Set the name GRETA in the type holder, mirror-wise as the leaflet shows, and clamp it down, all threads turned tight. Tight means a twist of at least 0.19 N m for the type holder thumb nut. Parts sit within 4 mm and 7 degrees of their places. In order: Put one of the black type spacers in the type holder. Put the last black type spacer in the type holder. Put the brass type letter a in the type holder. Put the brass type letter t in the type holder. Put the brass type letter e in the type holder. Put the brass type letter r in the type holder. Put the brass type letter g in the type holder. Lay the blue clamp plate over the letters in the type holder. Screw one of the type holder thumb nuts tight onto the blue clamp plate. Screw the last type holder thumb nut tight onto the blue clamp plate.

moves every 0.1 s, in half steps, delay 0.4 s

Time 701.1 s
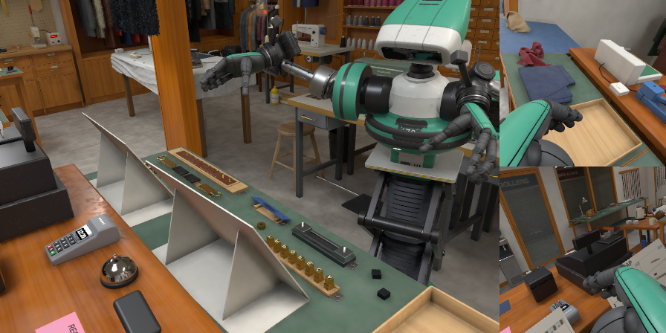C525 R481558510461558429408481534096t515488623i521606624m504606625r487607622l472604602e514560617 L593580436427563472461496592096t515512623i521394624m504394625r487393622l472396602e693587458

hold
R501492503 L502492501
R503476504e505476504 L501476503e500480504
R503456504499500502500e508452506 L503456504e502462510
R503442504e512432508 L503442504497500501500e503446512
R503444504e513432506 L503444504e502448510
R500454500e509440504 L500454500500500500500e502454510
R497462496e507444503 L497464496e504456511
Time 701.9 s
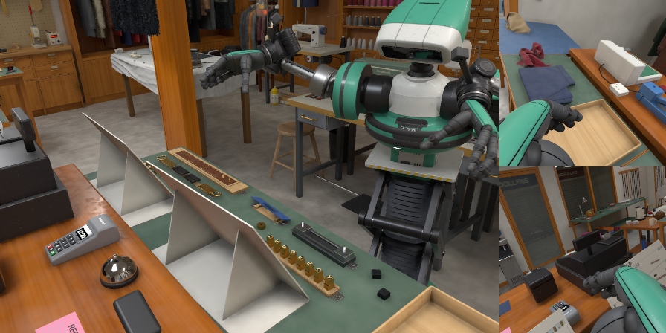C525 R481557510461559429408481534096t515488623i521606624m504606625r487607622l472604602e515559617 L593578436428563472461496592096t515512623i521394624m504394625r487393622l472396602e693586459

R495474496501500498500e504450502 L495476496e506460510
R497490496e502470501 L499490497
Re500490500
hold
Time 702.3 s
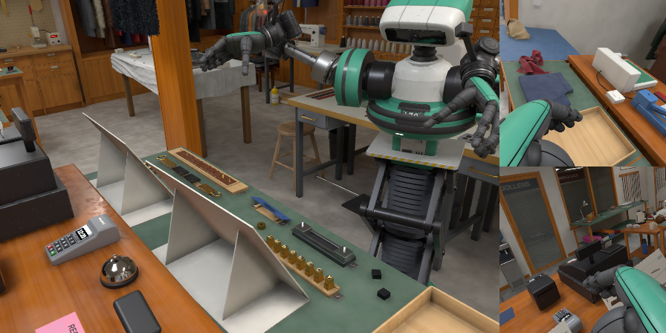C525 R482545511461558428408481534096t515488623i521606624m504606625r487607622l472604602e517546618 L594567437427562471461496592096t515512623i521394624m504394625r487393622l472396602e693576461

hold
hold
L500498500
Rm500499500
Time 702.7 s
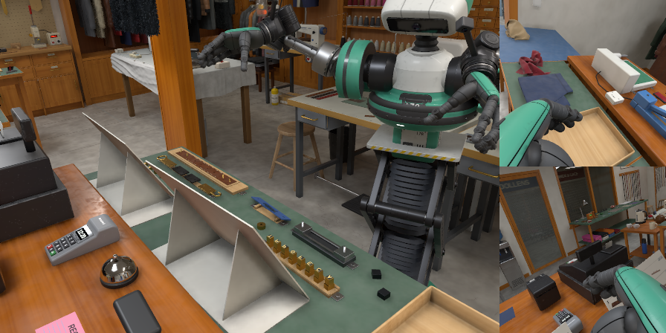C525 R481543510461559429408481534096t515488623i521606624m504606625r487607622l472604602e518539619 L593564437427563472461496592096t515512623i521394624m504394625r487393622l472396602e694571462

Ri498500500m500485500r500492501l500499501
Ri496500500m500453485r500462496l502480507
Ri495500500m501445465r502437471l505448498
Rm502459453r502447450l507438471
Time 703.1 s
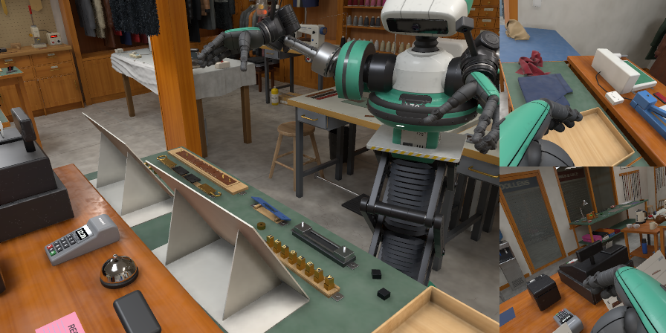C525 R481542510461558429408481534096t515488623i521606624m504606625r487607622l472604602e518539619 L593564436427563472461496592096t515512623i521394624m504394625r487393622l472396602e694571462

Ri498500500m502483465r502475452l505460452
Rr501496474l502487464
Rl500500483
Rr500500498
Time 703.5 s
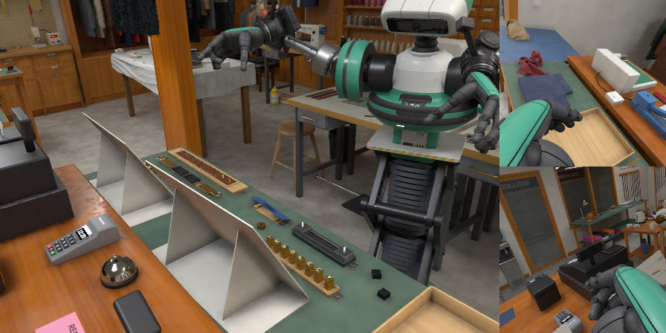C525 R481542510461558429408481534076t515488623i517605624m505553600r488552605l475564607e518539619 L593564436427563472461496592096t515512623i521394624m504394625r487393622l472396602e694571462

R502510501500498500500t500505501i500495501m500500499r500500498l500501497
R501528503503496499500t500511501i500489501
R502556505505492498500t500512501i500488501
R503584508507488499500t500513500i500487500
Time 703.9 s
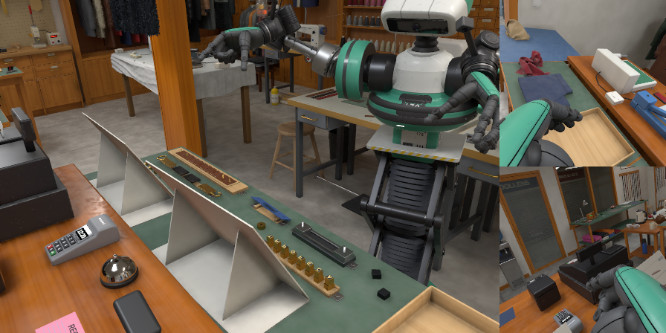C525 R481542510461558429408481534072t515488623i515605624m506543575r490540568l478538562e518539619 L593564436427563472461496592096t515512623i521394624m504394625r487393622l472396602e694571462

R506604510508486497500t500512500i500487500
R507612508508484497500t500513500i500487500
R508614506510482498500t500513500i500487500e497698492
R507616508510484498500t500511500i500490500
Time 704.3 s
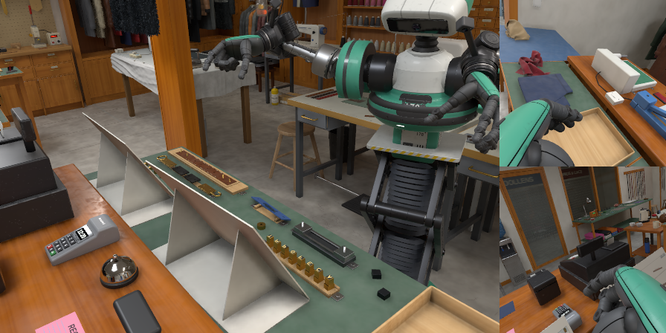C525 R481550511465560429407481530054t515499624i516593625m506544574r490540566l478539560e516544620 L593564436427562472461496592096t515512623i521394624m504394625r487393622l472396602e694571462

R507614512510486498500t500509500i500495500
R511612510510484498500t500502500i500497500
R516612503510484498500t500502500
R523610493511482496500t500502500i500496500e539542525
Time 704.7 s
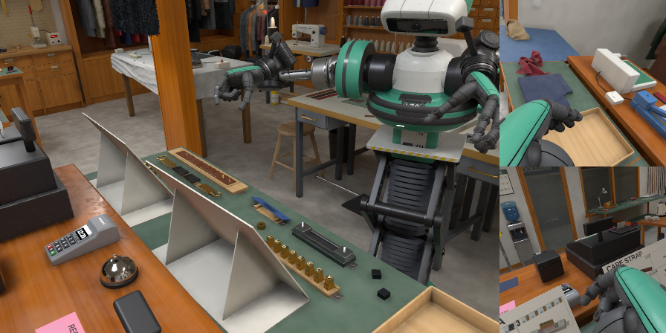C525 R483572512474565429403481518030t515515624i515576625m506544574r490540566l478539560e512576620 L593564436427563472461496592096t515512623i521394624m504394625r487393622l472396602e694571462

R531606482512480497500t501510498i501489498m500500498r500501498l501500498e524520520
R539598470512480497500t500502500i500498500m499500500r500501500l501500500e507504508
R549588457512480497500t499498500i499503500m500500501r500500501e493498492
R560574444511478496500i499506501e480494473
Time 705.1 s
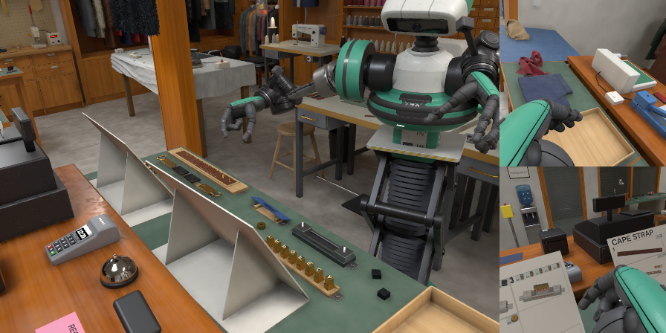C525 R486595514483570431402481506023t515520624i516572625m506543574r490540566l478539560e522600624 L593564436427562472461496592096t515512623i521394624m504394625r487393622l472396602e694571462

R569564435511478496500 L500500500
R572552428510480498500
R575538423510482498500
R577528417510482498500
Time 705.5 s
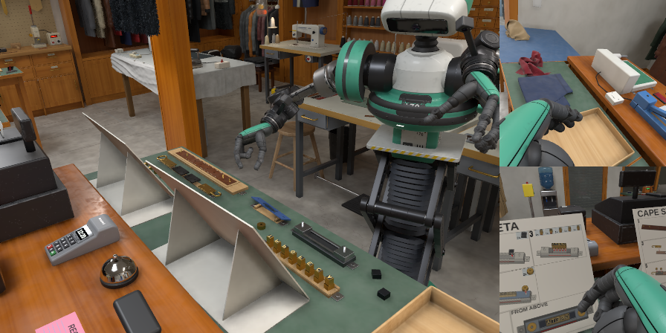C525 R494613509492576435402483492017t515524624i516568625m506543574r490541566l479539559e524602625 L593564436427562471461496592096t515512623i521394624m504394625r487393622l472396602e694571462

R578520415511482496500
R578518415510482498500
R580516416508482497500
R580518416508482497500e522528404
